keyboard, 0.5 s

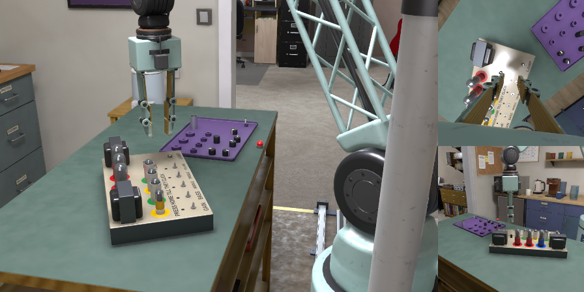R -168 434 1250, 0 100 -2, 91 1 41, 41. Base. Camera 595, 0 37 93, 100 1 0

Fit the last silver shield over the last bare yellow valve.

> d19 r1 w116 q10
